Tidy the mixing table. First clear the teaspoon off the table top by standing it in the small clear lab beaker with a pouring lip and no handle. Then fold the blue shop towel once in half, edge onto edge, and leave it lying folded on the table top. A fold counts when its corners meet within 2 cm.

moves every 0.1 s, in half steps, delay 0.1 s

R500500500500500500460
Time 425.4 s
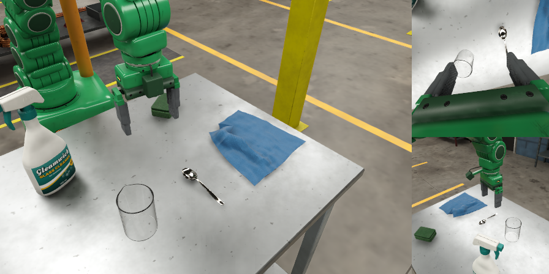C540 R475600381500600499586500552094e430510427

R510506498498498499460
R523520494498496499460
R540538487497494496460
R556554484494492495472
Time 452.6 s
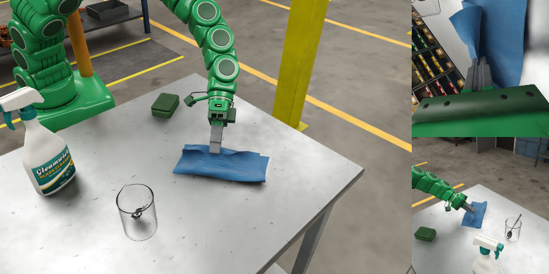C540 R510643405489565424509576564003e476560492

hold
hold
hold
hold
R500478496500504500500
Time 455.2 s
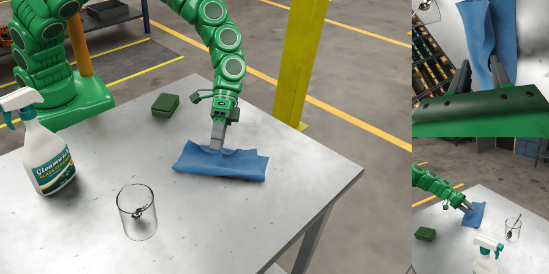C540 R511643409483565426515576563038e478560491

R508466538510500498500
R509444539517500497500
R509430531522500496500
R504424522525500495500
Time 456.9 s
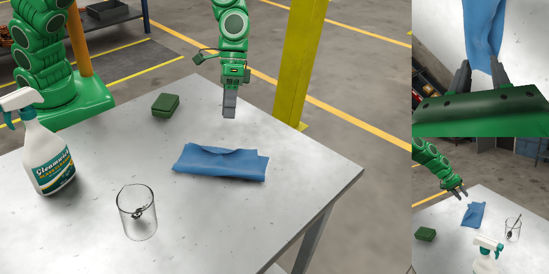C540 R520624419497590456490544589038e471530473

R542526501529448510500
R541526499529448510500
R541526499527448509500
R540526500527450509500
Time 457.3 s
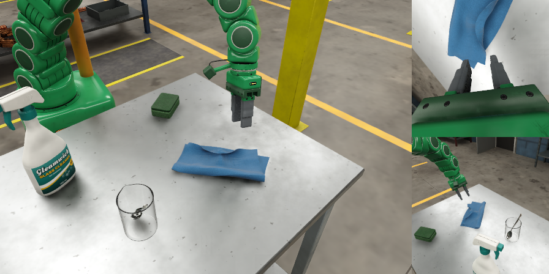C540 R530630418503597476452522585038e474532456

R540526500527452509500
R538524499525454508500
R531518500520464506500
R521516499514476503500
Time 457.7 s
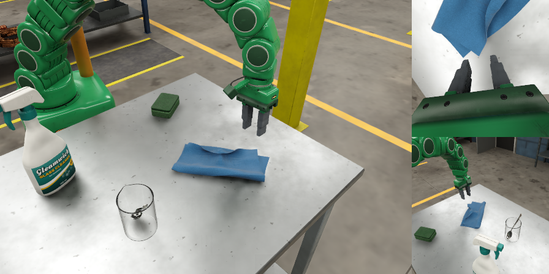C540 R538636418501600496424503565038e481541444

R512506499506488501500
hold
hold
hold
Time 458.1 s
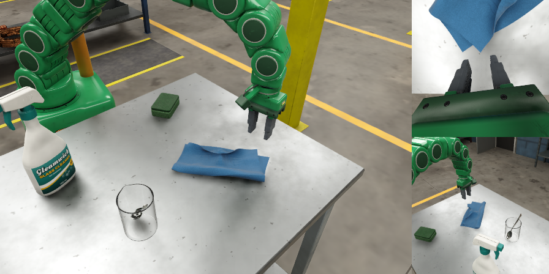C540 R540637418500600500419500559038e483543442

R500520500
R500542500
R500556500
R500556500
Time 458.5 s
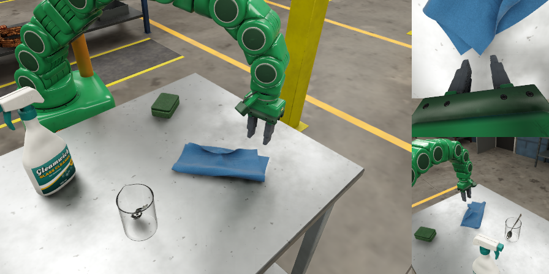C540 R540645418500600500419500559038e484548442

R497546501
R499528502
R503510499
hold
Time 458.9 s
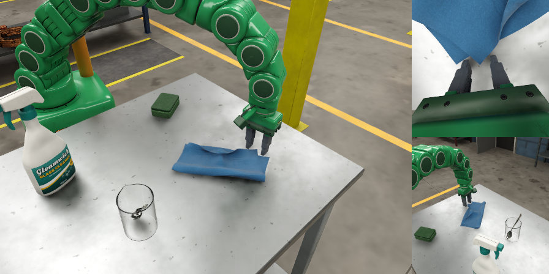C540 R540652418500600500419500559038e486551441

R500502500
hold
R500502500500500500462
hold
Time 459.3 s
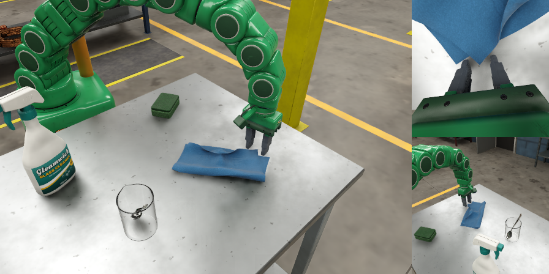C540 R540652418500600499419501559037e486551441

hold
hold
hold
hold
